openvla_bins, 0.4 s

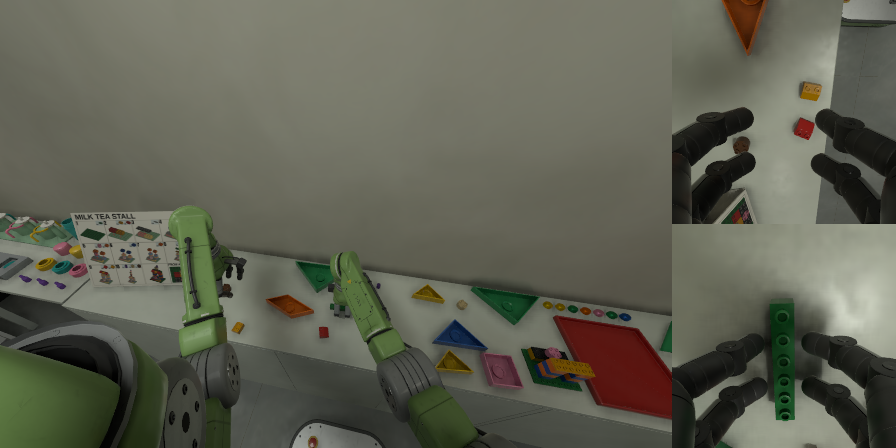R 26 301 830, 0 72 69, -13 69 -71, 25, tips 19 -21 147, 18 20 147, -18 21 147, -18 -21 147. L -319 179 676, 0 71 70, -18 69 -70, 42, tips 19 29 146, 18 -29 146, -18 -29 146, -18 29 147. Base. Camera 816, 0 -72 -70

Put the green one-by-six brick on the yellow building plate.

128 127 128 128 128 128 35 128 132 128 128 123 128 128 124 128 128 133 128 128 128 128 128 128 128 85 128 128 128 128 128 128 128 128 128 128 128 128 128 128 128
